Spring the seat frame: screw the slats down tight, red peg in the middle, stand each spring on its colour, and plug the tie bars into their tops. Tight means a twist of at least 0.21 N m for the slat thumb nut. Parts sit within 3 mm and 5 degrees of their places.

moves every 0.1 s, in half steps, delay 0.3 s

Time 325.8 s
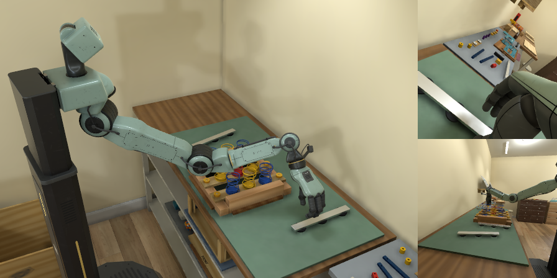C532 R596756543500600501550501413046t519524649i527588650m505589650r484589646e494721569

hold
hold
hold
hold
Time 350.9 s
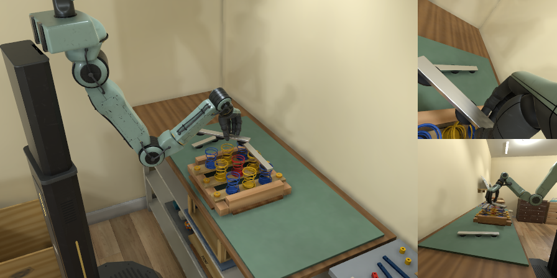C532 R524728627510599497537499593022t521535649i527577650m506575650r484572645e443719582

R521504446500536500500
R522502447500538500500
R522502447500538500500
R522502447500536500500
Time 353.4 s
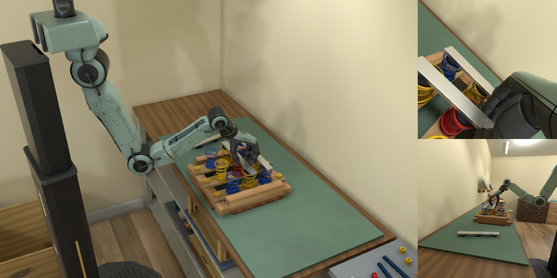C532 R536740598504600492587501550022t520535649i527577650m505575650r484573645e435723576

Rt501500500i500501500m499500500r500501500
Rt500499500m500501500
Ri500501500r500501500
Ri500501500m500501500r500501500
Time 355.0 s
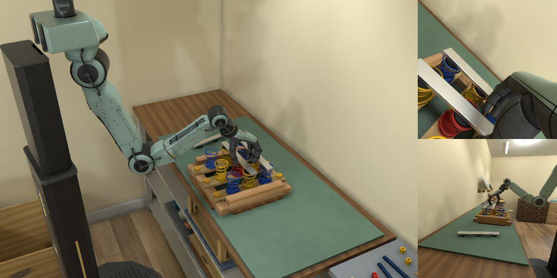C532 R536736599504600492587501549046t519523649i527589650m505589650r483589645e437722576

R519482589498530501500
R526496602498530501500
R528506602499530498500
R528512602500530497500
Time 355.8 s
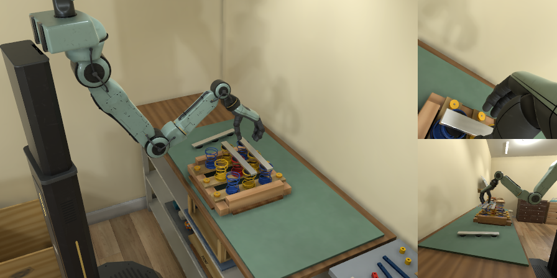C532 R544730635500600490599501511046t519523649i527589650m505589650r483589645e448714597

R495520595502536499500
R477520584500536500500
R460520576499536498500
R443520564499536498500
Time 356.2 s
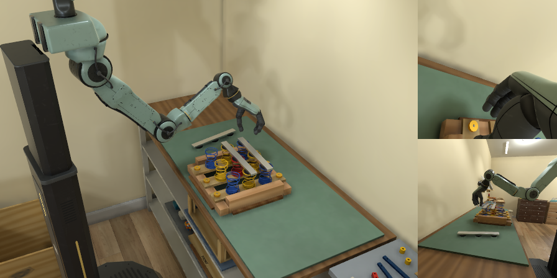C532 R546735657497599490599501484046t519523649i527589650m505589650r483589645e453705613

R430518554500536500500
R417520547500536500500
R409520543500536500500
R405524538498536501500
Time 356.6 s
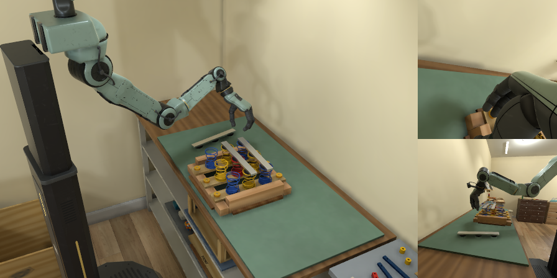C532 R534739672495599490590500457046t519523649i527589650m505589650r483589645e450699625

R406530535500534503500
R410542537500534503500
R421552536500532503500
R446560532500524503500
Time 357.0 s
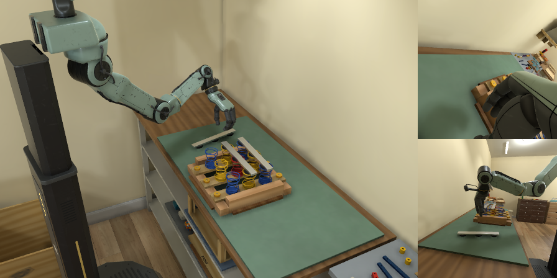C532 R513745681493599491576500434046t519523649i527589650m505589650r483589645e443698632

R468568524500518503500
R485560517501510502500
R495548506
R498530501
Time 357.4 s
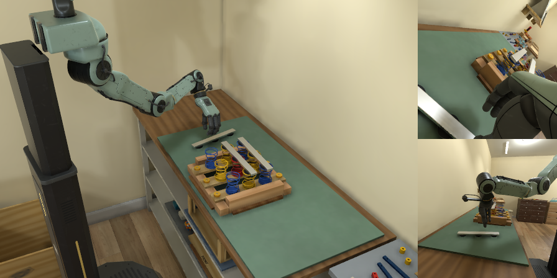C532 R500758688491599492561499421046t519523649i527589650m505589650r483589645e441692640

hold
R500500500
hold
Rt500502500i500498500m500498500r500499500
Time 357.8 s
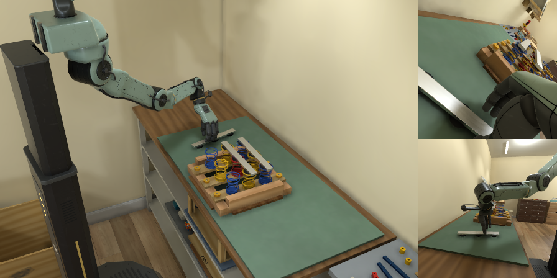C532 R499765689490599493560500420046t519523649i527589650m505589650r483589645e442689642

R500510500t500506500i500495500m500495500r500496500
R500524500t500506500i500494500m500494500r500495500
R500526500t500505500i500494500m500494500r500495500
R500518500t500505500i500494500m500494500r500495500
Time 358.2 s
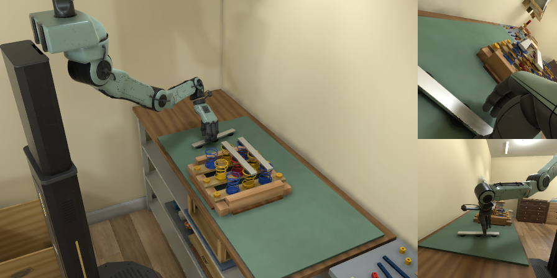C532 R499766689490599493560500420042t519526649i527587650m505587650r483588645e442689642

R501508502t500504500i500494500m500494500r500495500
Rt500505500i500494500m500494500r500495500
R500500500t500505500i500499500m500494500r500495500
Rt500502499i500497499m500498499r500494500
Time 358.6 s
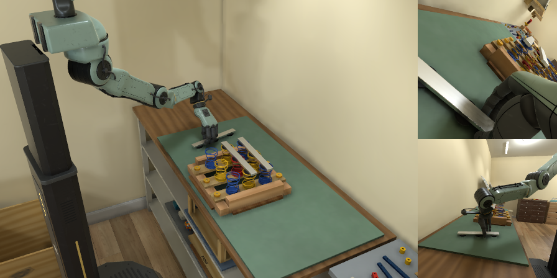C532 R499770689490599493560500420028t519532649i527579650m505579650r483581645e443687644

Rt501514496i500491497m500496498r500493500
Rt502525492i500485496m501493497
Rt503531489i500483494m501492496r501496499
R502500499500502500500r501495498
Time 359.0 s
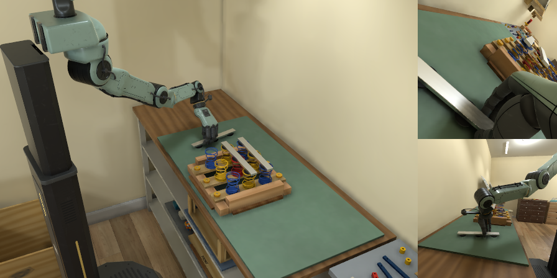C532 R499770689490599493560500420024t520533649i527576650m505576650r483574646e443687644

Rt502531489i499482494m500491496
R500500500m500491497
hold
R500488500i500482494
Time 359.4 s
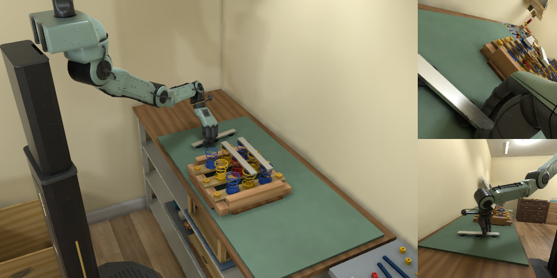C532 R499770689490599493560500420022t520535648i527576650m506576649r484573645e443686644

R500468497500498500500
R502454493500496500500
R501450489500492500500
R502448486500490500500
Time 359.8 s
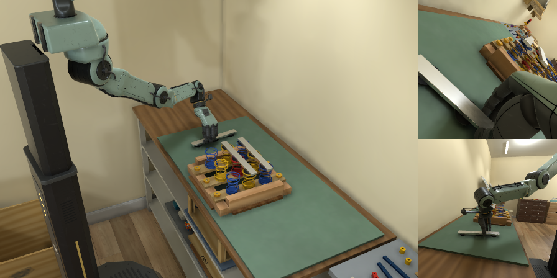C532 R499767689490599493560500420022t521535648i527576650m505575650r484572645e442689643

R504450482499486498500
R506454475499480498500
R505458468500476500500
R506458462502474499500
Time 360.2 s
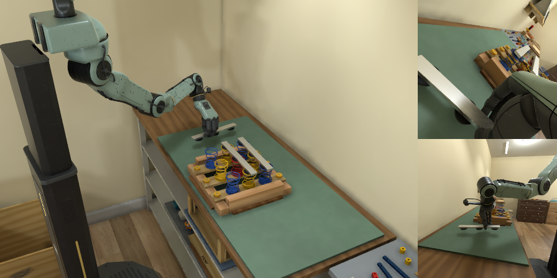C532 R500756686491599492566500425022t521535648i527576650m505575650r484572645e439697636

R507458454502470499500
R508462448499466498500
R510466447499464498500
R510468444500464500500
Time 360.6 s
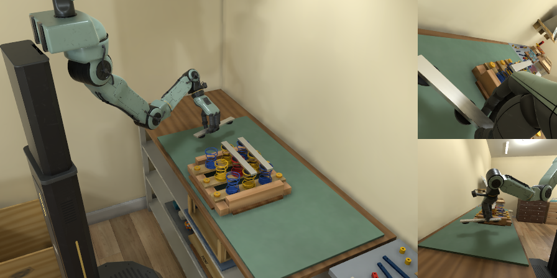C532 R502747678493599491581500441022t521535648i527576650m505575650r484572645e435707626

R510472441502462499500t500530489r500497499
R511474439502464499500
R511474436500464500500
R513472432499464498500
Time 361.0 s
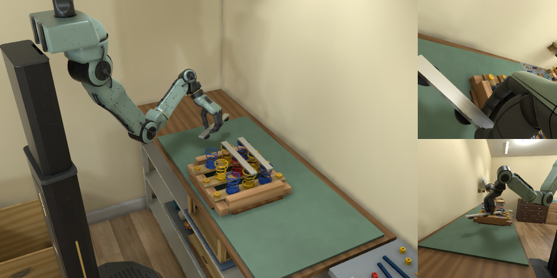C532 R504740665496599490594500466022t521535648i527576650m505575650r484572645e430716613

R513472429502464499500
R512470425502464499500
R515468418500462500500
R517466411500464500500
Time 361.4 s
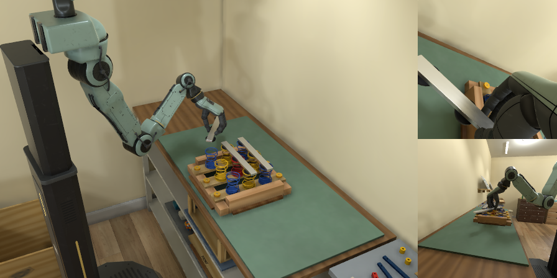C532 R507734650500599490600500493022t521535648i527576650m505575650r484573645e427721600

R519464407500466500500
R518462403500468500500
R518462400500470500500
R518466400500474500500
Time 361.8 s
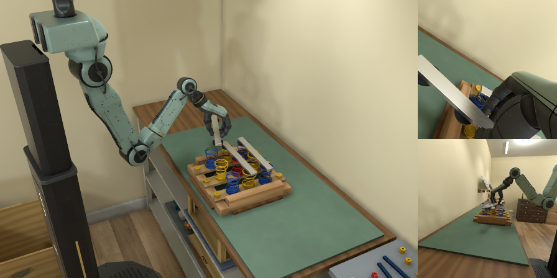C532 R511726631503599490598499521022t521535648i527576650m505575650r484573645e426724588

R518470400500480500500t499530490
R520484401500484500500
R519504407498488501500
R514528421498492501500
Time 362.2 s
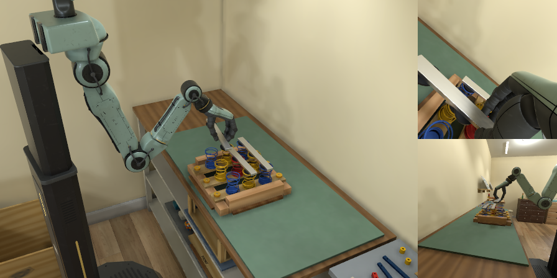C532 R515719608505600492591499541022t521535648i527576650m505575650r484573645e430724580

R510552447
R504562472500498500500
R501556489
R500540497
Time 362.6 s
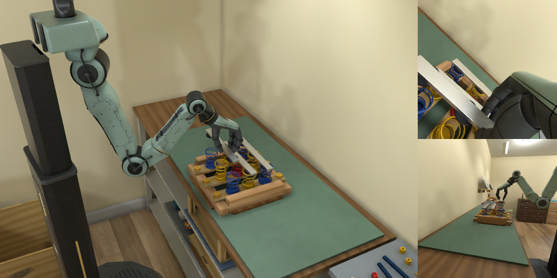C532 R518725591505600492588499547022t520535649i527576650m505575650r483573645e427725574

R498518501
hold
R500498500
hold
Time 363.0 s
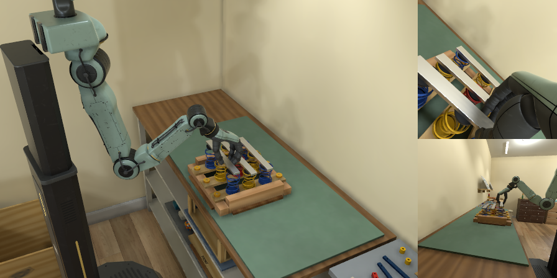C532 R518734590505600492588499548022t520535649i527576650m505575650r483573645e421727573

R501502502501500502500
R501508502500498503500
R500512500498498504500
R500514500
R500514500
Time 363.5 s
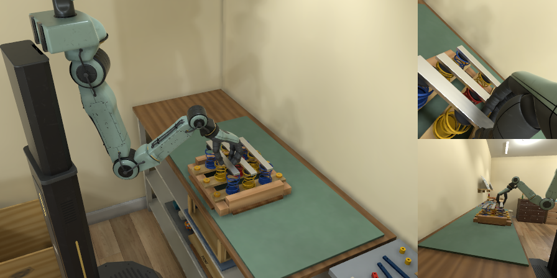C532 R519735590504600492588500548022t520535649i527576650m505575650r483573645e422726573

R498514501
R498512501
R500510500t499530489m500492497
R500508500
